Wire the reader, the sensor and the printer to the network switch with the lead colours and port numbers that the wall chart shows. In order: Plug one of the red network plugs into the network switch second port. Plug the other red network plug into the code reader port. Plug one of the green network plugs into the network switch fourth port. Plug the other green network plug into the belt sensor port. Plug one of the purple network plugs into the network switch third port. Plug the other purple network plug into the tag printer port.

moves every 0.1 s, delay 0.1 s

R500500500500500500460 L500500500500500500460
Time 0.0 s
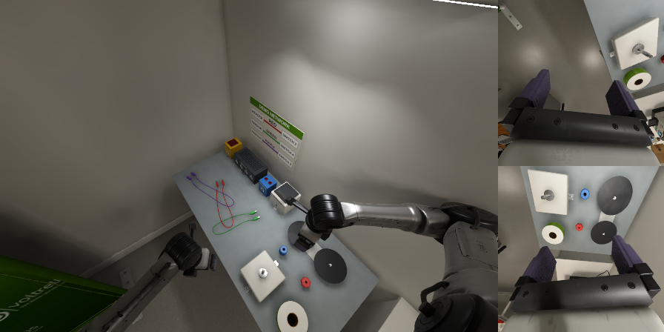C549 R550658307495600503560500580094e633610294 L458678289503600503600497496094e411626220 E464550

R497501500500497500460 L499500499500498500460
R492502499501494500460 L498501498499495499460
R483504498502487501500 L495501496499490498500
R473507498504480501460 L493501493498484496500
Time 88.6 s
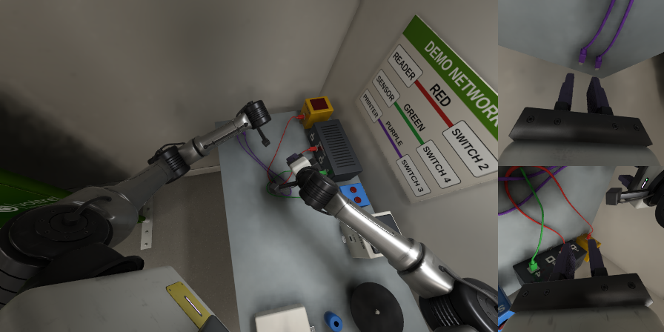C565 R539641321488563577445431547025e598601224 L495660375476586545412500453025e436634315 E540565

L487521523
L491520518
L493519512
L496516507
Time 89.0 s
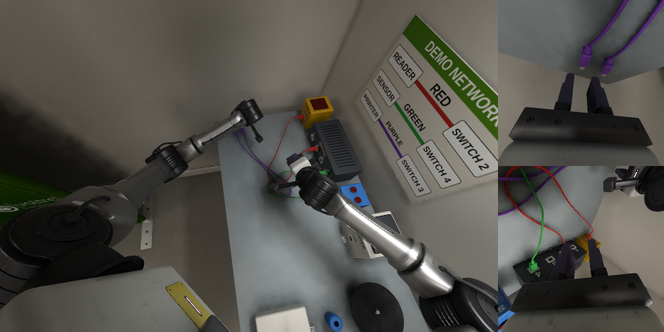C565 R539641321488563577445431547025e598601224 L491668383476586544412500453025e435634316 E540565

L497514505
L499510503
L499506502500500500475
hold
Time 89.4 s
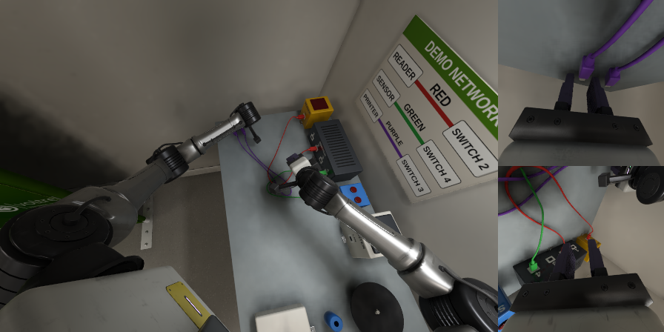C565 R539641321488563577445431547025e598601224 L490673385476586545412500453025e436634315 E540565

L500501500
hold
hold
hold
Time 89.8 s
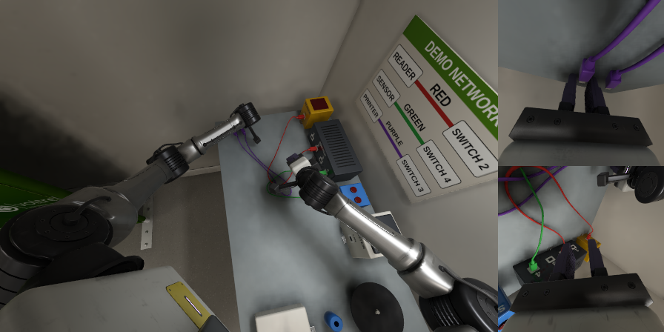C565 R539641321488563577445431547025e598601224 L489674385476586545412500453009e436634315 E540565

hold
hold
L500499500
L500495500
L502489499501501500500
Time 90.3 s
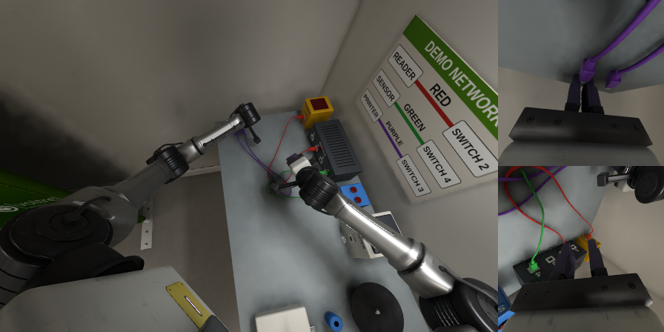C565 R539641321488563577445431547025e598601224 L489673385476586545412500453007e436634315 E540565

L507480496502504497500
L512474493502509495500e488497503
L519472488503514492500e485497502
L526472484504519489500
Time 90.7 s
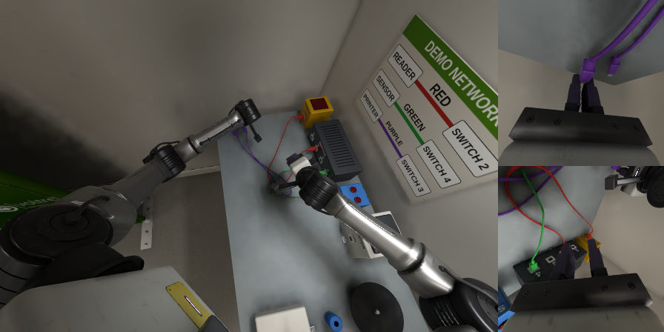C565 R539640321488563577445431547025e598601224 L494663382487586550407507463007e432633316 E540565

L531475481504522486500
L533478479503523485500
L533481478502523484500
L533482478501523484500
